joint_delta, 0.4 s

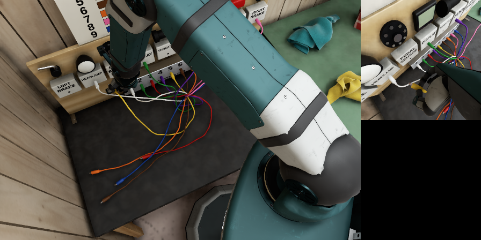R joints 20 58 100 2 107, 614 -169 220, 60 40 -69, -27 -72 -64, 1, tips 18 35 106, 21 56 108, 6 45 62. Torso joints 935. Base. Camera 188 181 990, 21 -39 -90, -92 -39 -4

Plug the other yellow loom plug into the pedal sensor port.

R535535438578627499t502511494i500489493m500500501 B500500500
